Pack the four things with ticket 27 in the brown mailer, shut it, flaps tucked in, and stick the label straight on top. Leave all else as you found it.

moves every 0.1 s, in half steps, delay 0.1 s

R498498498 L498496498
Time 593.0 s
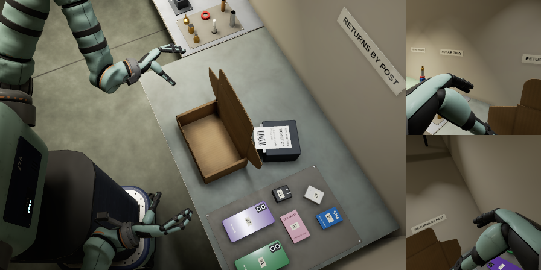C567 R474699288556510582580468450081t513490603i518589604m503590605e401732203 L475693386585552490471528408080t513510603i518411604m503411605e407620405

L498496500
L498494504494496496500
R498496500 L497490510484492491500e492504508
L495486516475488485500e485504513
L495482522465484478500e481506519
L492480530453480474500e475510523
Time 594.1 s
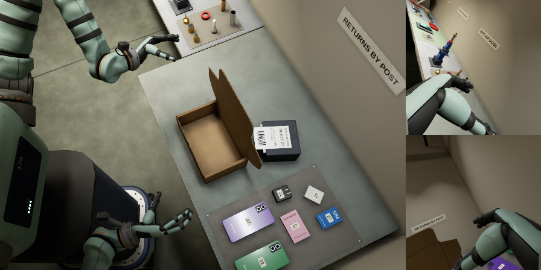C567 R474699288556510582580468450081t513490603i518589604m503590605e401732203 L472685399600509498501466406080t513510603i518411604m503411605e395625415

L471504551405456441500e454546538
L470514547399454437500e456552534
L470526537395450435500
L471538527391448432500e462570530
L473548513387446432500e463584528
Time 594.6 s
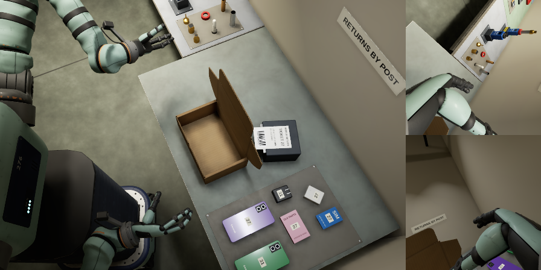C567 R474699288556510582580468450081t513490603i518589604m503590605e401731203 L465688414583475551489405472080t513510603i518411604m503411605e383639425

L480558495385444434500e473588523
L485564479383442436500e479590515
L494566460381442438500e486592509
L505562442381444442500e494592500
L514556427382444450500e500594496
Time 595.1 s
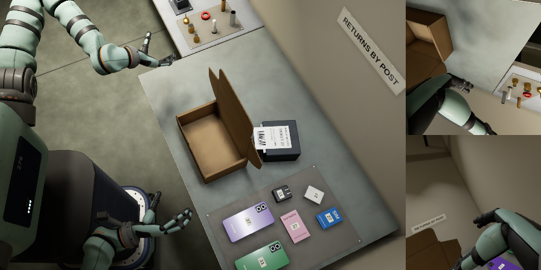C567 R474699288556510582580468450081t513490603i518589604m503590605e401732204 L459706413536524590428446543080t513510603i518411604m503411605e376664431

L518544415384446456500e509594486
L523534405386448462500e513588483
L525522401389450468500e519580479
L527510399395454475500e523574475
L527498403401460481500e523568471
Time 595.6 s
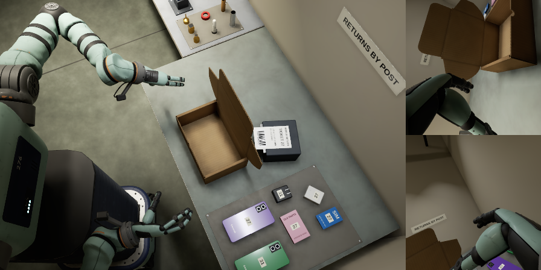C567 R474699288556510582580468450081t513490603i518589604m503590605e401731204 L464721387522591536403519512080t513510603i518411604m503411605e379689427

L525490409409464485500e524562469
L520484415418468492500e528554469
L516480425426474494500e525544471
L513480435436478497500e519538473
L511480446446482499500e519530475
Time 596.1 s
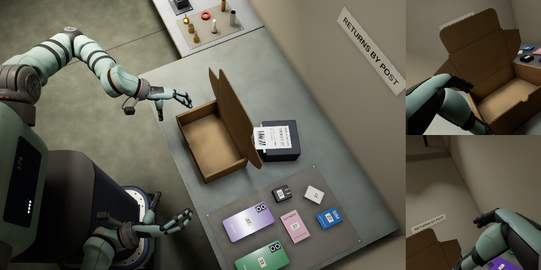C567 R474699288556510582580468449081t513490603i518589604m503590605e401732204 L471719361532588466410518461080t513510603i518411604m503411605e386705419

L508482458458486500500e515522481
L506486468470490500500e513518485
L503488480482496501500e508510490
L499494490492498500500e502504496
Le500502500
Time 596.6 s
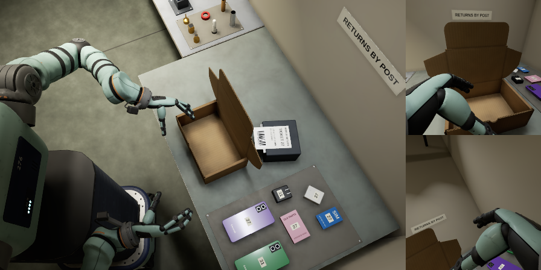C567 R474699288556510582580468450081t513490603i518589604m503590605e401731204 L474714350537572441415500447080t513510603i518411604m503411605e390711414

hold
hold
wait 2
L498496500
L496494500
L496494498
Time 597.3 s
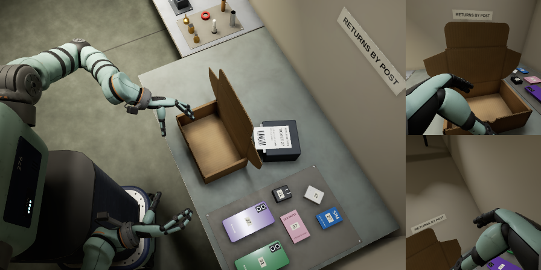C567 R474699288556510582580468450081t513490603i518589604m503590605e401732204 L474714349538571441416500446080t513510603i518411604m503411605e390711414

hold
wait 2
R498496500
R496488500504498496500
R492474502509496488500
R488460503513492483500
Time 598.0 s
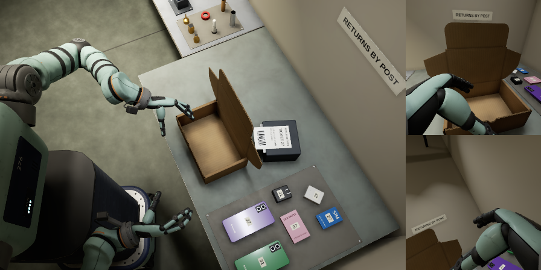C567 R474698288556509583580467450081t513490603i518589604m503590605e401732204 L474714349538571441416500446080t513510603i518411604m503411605e390711414

R484448505515488477500
R476438507517484471500
R465434510518478467500e489506511
R455434516516470465500e487508513
R445438519512464465500
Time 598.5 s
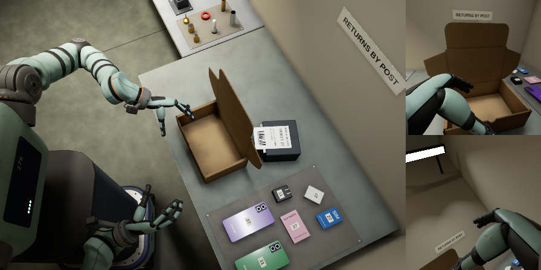C567 R468683290543485589577455455081t513490603i518589604m503590605e400733205 L474714349538571441416500446080t513510603i518411604m503411605e390711414

R437450523504460466500
R432468529493456472500e487510515
R434492533483454479500e487512517
R440516533471456487500e485512519
R456542534456462498500e485512521
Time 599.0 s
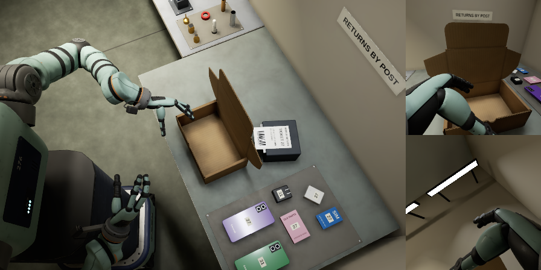C567 R450673298501479598574434485081t513490603i518589604m503590605e397735208 L474714349538571441416500446080t513510603i518411604m503411605e390711414

R475566527445472511500e489508517
R497588514439486525500e489506515
R520604495434502537500e487508515
R540612470432520545500e489506515
R555614445433540551500e489506515
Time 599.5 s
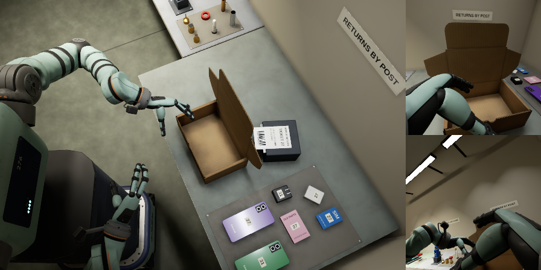C567 R446695304480527594583453531081t513490603i518589604m503590605e392737214 L474714349538571441416500446080t513510603i518411604m503411605e390711414

R562610419439556555500e489506517
R561600393445570553500e489506519
R554586373450582548500e489506519
R541568358456588542500e491504520
R526552351460592534500e491504518
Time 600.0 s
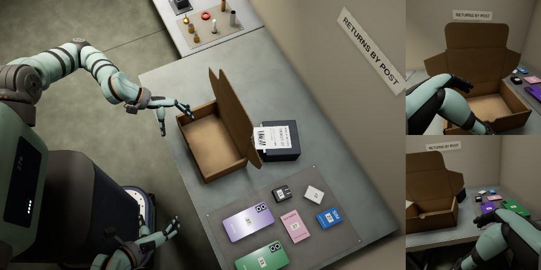C567 R463726278502568573599510487081t513490603i518589604m503590605e388739218 L474714349538571441416500446080t513510603i518411604m503411605e391711414

R509536352465592526500e491504516
R493520359469586518500e493504516
R482508371471578513500e493504516
R476500389474570507500e495502512
R473492409476560503500e496502510
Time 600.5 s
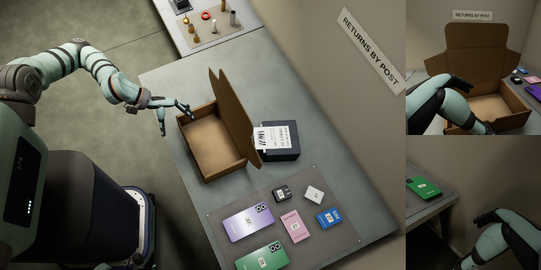C567 R466736238530589535552515416081t513490603i518589604m503590605e385740222 L474714349538571441416500446080t513510603i518411604m503411605e390711414

R472490428480548501500e498502508
R477490449484534501500e500502506
R484492469490522501500e500500504
R493494486494510500500e500500502
hold
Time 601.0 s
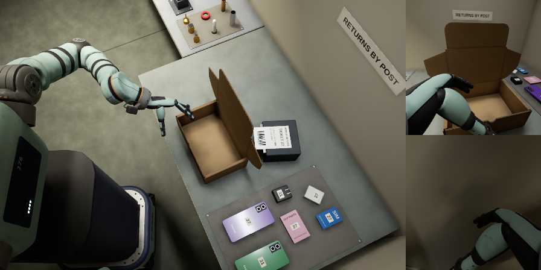C567 R460734219537593506514501401081t513490603i518589604m503590605e384740224 L474714349538571441416500446080t513510603i518411604m503411605e390711414

R498498500
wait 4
R498496498
hold
hold
hold
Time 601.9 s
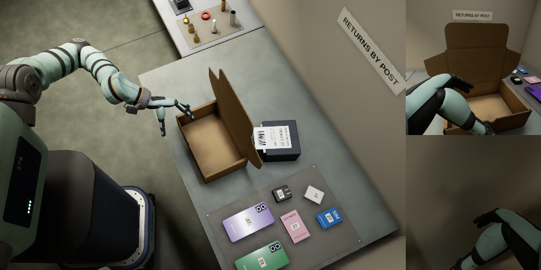C567 R459734218537593504513500401081t513490603i518589604m503590605e384740224 L474714349538571441416500446080t513510603i518411604m503411605e390711414

B503501504
B510505516
R500498500 B520512532
B530517546
L508504508498500502500 B537521557
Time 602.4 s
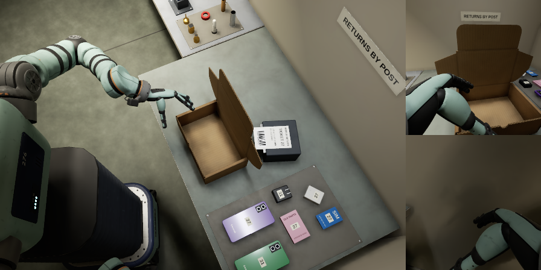C567 R469734227537592508520500402081t513490603i518589604m503590605e392740228 L475713359542571444420501441080t513510603i518411604m503411605e389711418

B541524564
B541525566
B539524563
B534521555
B527516543
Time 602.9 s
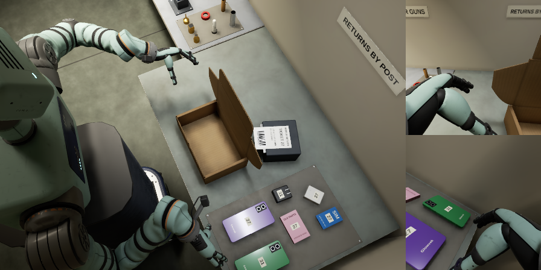C567 R504734271534593515542500409081t513490603i518589604m503590605e427740251 L478714400554571454436500423080t513510603i518411604m503411605e379711435

B518509528
B508504511
R497498490502500500500
hold
hold
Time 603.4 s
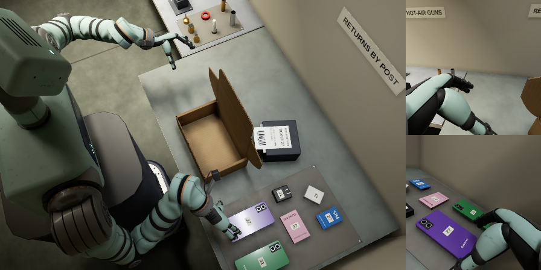C567 R510734283533593518548500413081t513490603i518589604m503590605e438741261 L476714411557571459441500419080t513510603i518411604m503411605e375711441

hold
hold
hold
hold
hold
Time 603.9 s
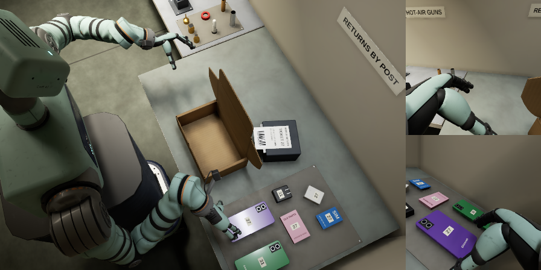C567 R511734284533593518548500413081t513490603i518589604m503590605e438741262 L476714411557571458441500419080t513510603i518411604m503411605e375711441

R524506495498504504500
R550516493496508508500
R559520491496510510500
R555518491496510510500
R530510494
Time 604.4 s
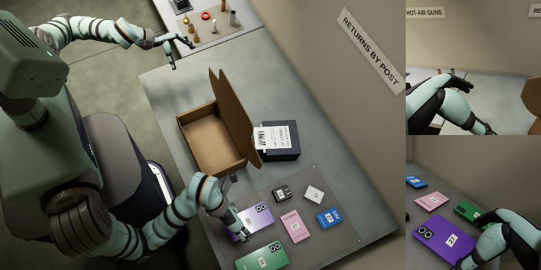C567 R521738282528595513543500410081t513490603i518589604m503590605e445740265 L476714411557571458441500419080t513510603i518411604m503411605e375711441

R508500496
hold
hold
R510522504e509496476
R520546509e509496470
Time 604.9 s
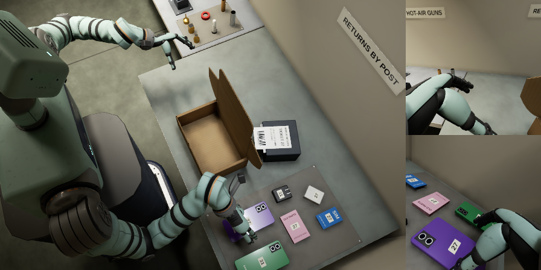C567 R524739282527596512542500409081t513490603i518589604m503590605e449739266 L476714411557571458441500419080t513510603i518411604m503411605e375711440

R514548505e499498480
R504538500
R498520498
hold
hold
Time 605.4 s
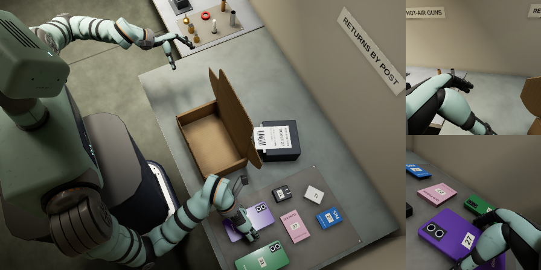C567 R526750283527596512542500409081t513490603i518589604m503590605e449739260 L476714411557571458441500419080t513510603i518411604m503411605e375711441

Rt500502501i500498501m500497500
Rt500505501i500495501m500495500
Rm500495500
Rt500506500i500495500m500495500
Rt500506500i500495500m500495500
Rt500506500i500495500m500495500
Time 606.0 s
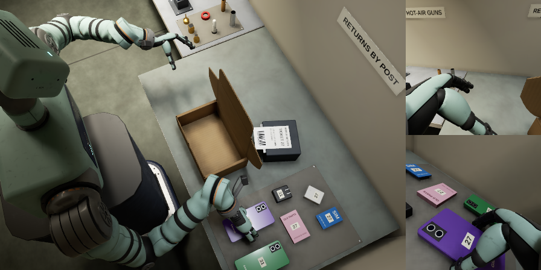C567 R526750283527596512542500409074t513496604i518582605m504583605e449739260 L476714411557571458441500419080t513510603i518411604m503411605e375711441

Rt499500500i500495500m500495500
Rt500499500i500500501m500499500
Rt500510501i500496501m500498500
Rt501521501i500491501m500497500
Rt501526500i500485500m500494500
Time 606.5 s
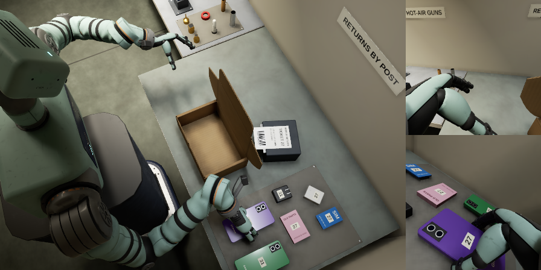C567 R526750283527596512542500409068t513499604i518579606m504580605e449739260 L476714411557571458441500419080t513510603i518411604m503411605e375711441

Rt501523499m500493500
R500494498
R498476500m500492500
R498456502
R496438508
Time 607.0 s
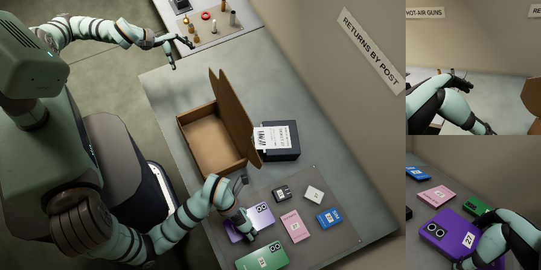C567 R526746283527596512542500409067t512500604i518579606m504580605e449739262 L476714411557571458441500419080t513510603i518411604m503411605e375711441

R494430510
R494452508
hold
R498496498
hold
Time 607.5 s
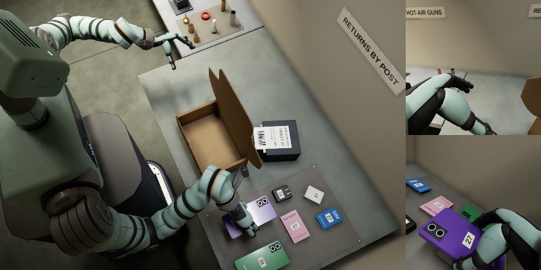C567 R526736285527596512542500409067t512500604i518579606m504580605e451739273 L476714411557571458441500419080t513510603i518411604m503411605e375711441

hold
hold
R485478513500484500500e500500494
R471462525500470500500
R465458528500464500500
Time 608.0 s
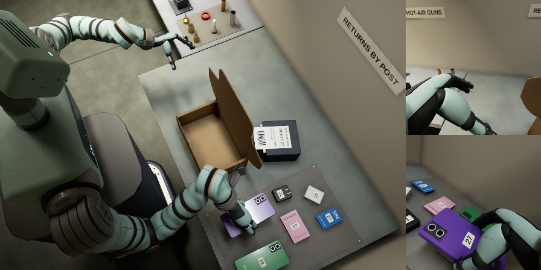C567 R523733287526596514549500413067t512500604i518579606m504580605e451739272 L476714411557571458441500419080t513510603i518411604m503411605e375711441

R466460532500462500500t502522500
R470466535500464500500
R474472539500464500500
R476480543500462500500e502500502
R478484547500462500500e504500496
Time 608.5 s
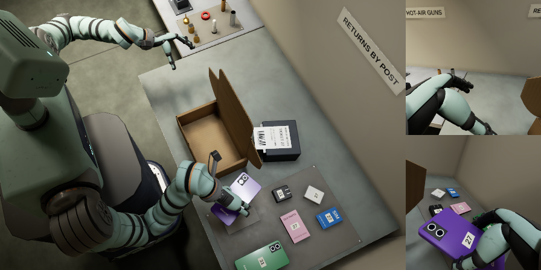C567 R515724297519596522576499435067t513500605i518579606m504580605e449739275 L476714411557571458441500419080t513510603i518411604m503411605e375711441

R478488549502464500500e506498498
R479490551502464502500e508498498
R481494553500464502500e512498497
R483496555500464500500e516496493
R483498555502462500500
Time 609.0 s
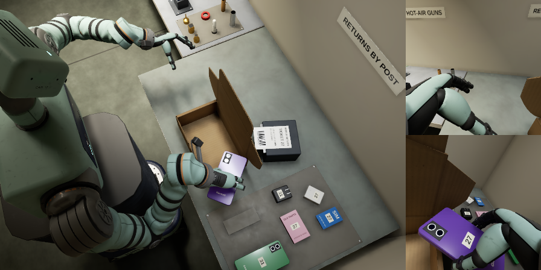C567 R509723312510596527594500466067t513500605i518579606m504580605e451739274 L476714411557571458441500419080t513510603i518411604m503411605e375711440

R483496555502462500500
R483496557502464500500e533492488
R483496557500464500500e541488482
R483496555500462500500e539486488
R483498555502462502500e534486494
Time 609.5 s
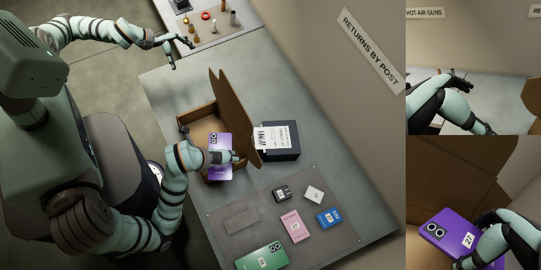C567 R505723329501596528600499501067t513500605i518579606m504580605e458737271 L476714411557571458441500419080t513510603i518411604m503411605e375711441

R483498555502464502500e536486500
R483500555502464500500
R483516555502464500500
R486534549502468500500
R492558530502480500500
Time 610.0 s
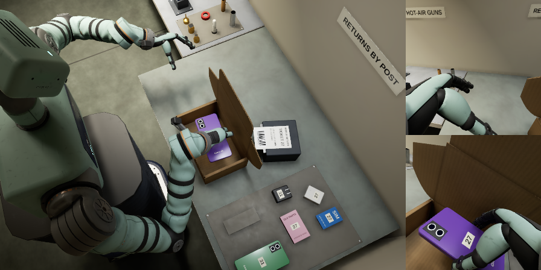C567 R500726345490596527594500535067t513500605i518579606m504580605e467733270 L476714411557571458441500419080t513510603i518411604m503411605e375711441

R499576512
R502578502502498500500
R502572498
R502556496
R500538496t501517500i499489501m500495500
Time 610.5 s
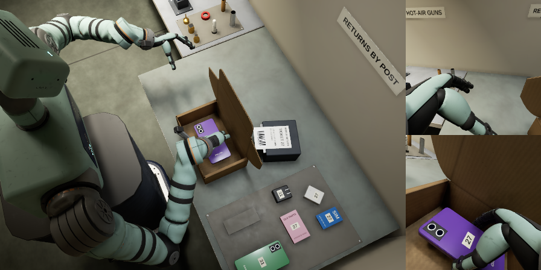C567 R500746348488596527591500541067t513500605i518579606m504580605e464734261 L476714411557571458441500419080t513510603i518411604m503411605e375711441

R500518498t500506500i500496500m500498500
Rt500499500i500501500m500501500
R500498498t500499500i500501500m500501500
Rt500499500i500502500m500502500
Rt500498500i500502500m500503500
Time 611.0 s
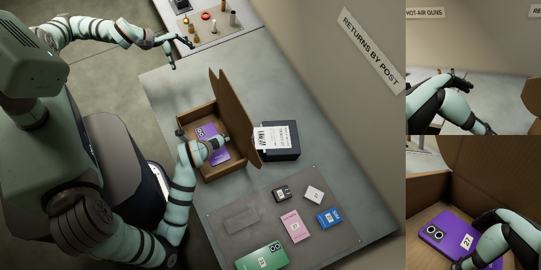C567 R500750348488596527591500541070t513498604i518581605m503581605e463734259 L476714411557571458441500419080t513510603i518411604m503411605e375711441

Rt500495500i500505500m500505500
hold
Rt500497500
hold
hold
hold
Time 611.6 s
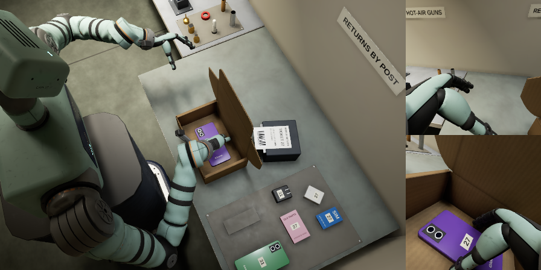C567 R500750348488596527591500541081t513493604i518586605m503586605e463734259 L476714411557571458441500419080t513510603i518411604m503411605e375711441

R498464496
R498430494e521494521
R500412492e529490529
R503404484t500503500i500499500m500497500e530488534
R514410463t500503501i499500500m500499500
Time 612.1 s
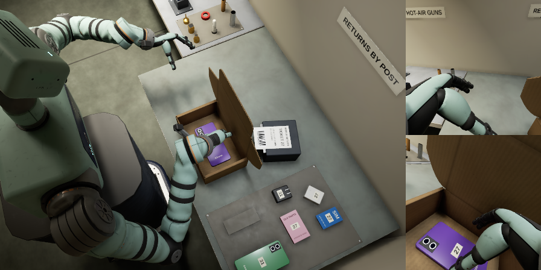C567 R500735346488596527591500541081t513493604i518586605m503586605e466733263 L476714411557571458441500419080t513510603i518411604m503411605e375711441

R525430441t500510502i500496501m500497500
R536460422t500501500i500498500m500499500
R545484410t500507501i500495501m500497500
R547496406t500497499i500501499m500499500e492486427
R547498406t500501500i500499500m500498500e483488433
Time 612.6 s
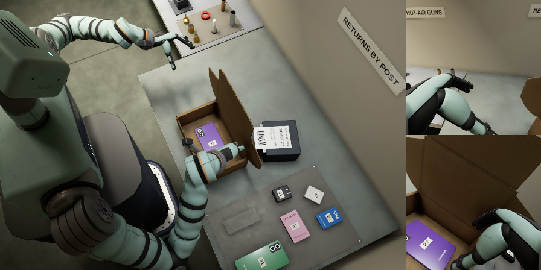C567 R509723327488595527591500541069t513500606i518581606m503583605e471729255 L476714411557571458441500419080t513510603i518411604m503411605e375711441

R549498408498500500500t500508501i500494501m500496500e483486439
R549498410t500497499i500501500m500501500e483484445
R551502410m500502500e482486453
R554504413m500502500e486490465
R562510421i500501499e495492480
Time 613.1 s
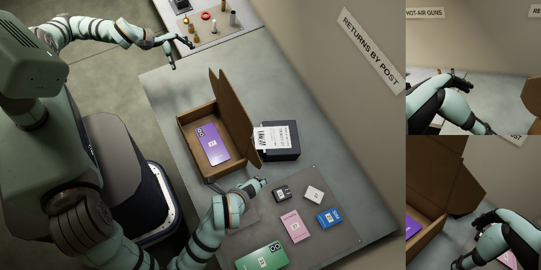C567 R523723302488596527591500541072t513498605i518582606m503582605e466725239 L476714411557571458441500419080t513510603i518411604m503411605e375711440

R570516429e504492492
R577522440e516494505
R581528448e525494515
R584532456e533492522
R584534462e539490526
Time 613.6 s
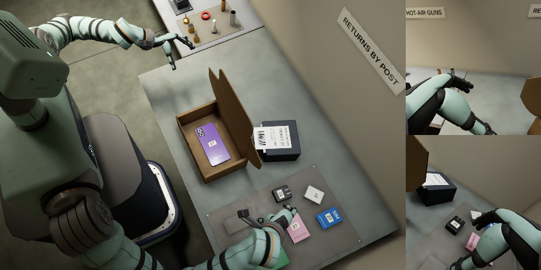C567 R544730285487595527591500541074t513496604i518582605m503582605e468723237 L476714411557571458441500419080t513510603i518411604m503411605e375711440

R574544468498500498500e535492530
R557548477
R531530488
hold
R498498502
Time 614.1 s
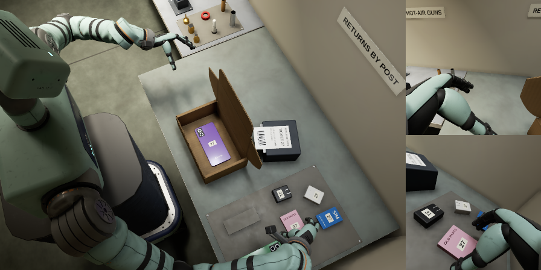C567 R560740278488595527591500542074t513496604i518582605m503582605e476720243 L476714411557571459441500419080t513510603i518411604m503411605e375711440

hold
R498498502
hold
hold
R498496502
hold
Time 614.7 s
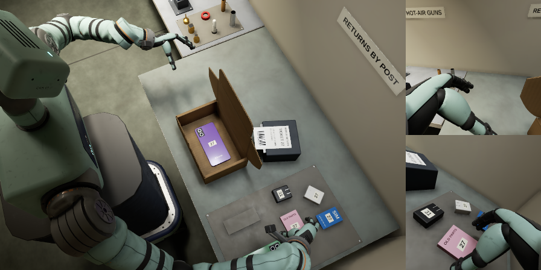C567 R560740278488596526591500541074t513496604i518582605m503582605e476721243 L476714411557571459441500419080t513510603i518411604m503411605e375711440

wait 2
Rm500499500
Rt500499500i499502500m500488498
Rt500496500i497505500m500466486
Rt500494499i496505499m501461470
Ri496504499m502470462
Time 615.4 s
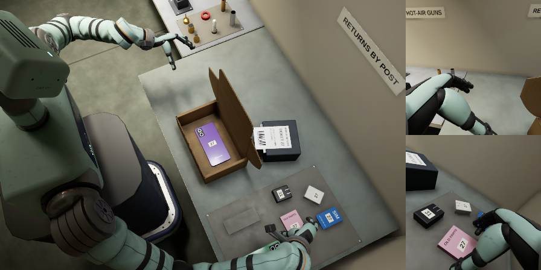C567 R560740278488596526591500541066t513493604i516586605m503558597e476721243 L476714411557571458441500419080t513510603i518411604m503411605e375711440

hold
hold
Rm500499495
hold
R504510502t500504501i500495501
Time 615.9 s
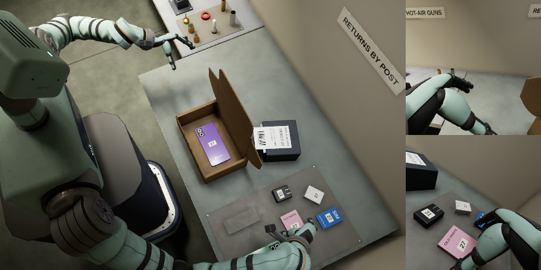C567 R560740278488596526591500541060t513490603i513589604m505537563e476721243 L476714411557571458441500419080t513510603i518411604m503411605e375711440

R514532507
R516542509t500505501i500495501
R508540504t500505501i500495501
R500530500t500502500i500499500
hold
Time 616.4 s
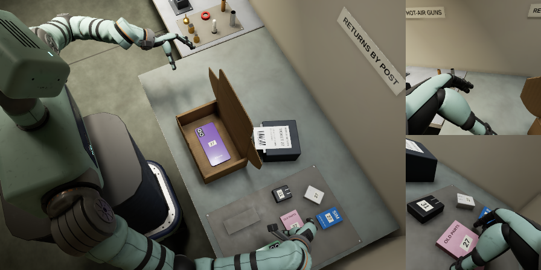C567 R562749280488596527591500542050t513496605i513582605m505537562e477722246 L476714411557571458441500419080t513510603i518411604m503411605e375711440

Ri500501500
hold
Rt500505500i500494500
Ri500495500
Rt500505500i500496500
Rt500504500i500495500
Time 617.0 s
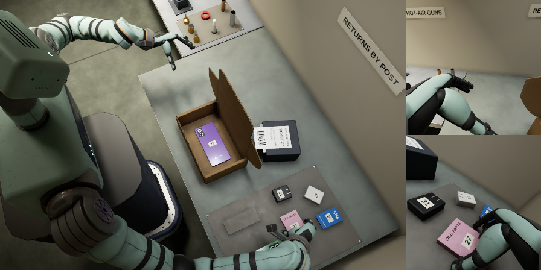C567 R562750279488596526591500541045t513500605i513578605m505537562e476722247 L476714411557571458441500419080t513510603i518411604m503411605e375711440

Rt500504500
Rt500504500i500495500
R498498500t500504500i500495500
Rt500503500i500495500
Rt500501500i500498500
Rt500504500i500495500m500500498
Rt500507500i500492500m500500497
hold
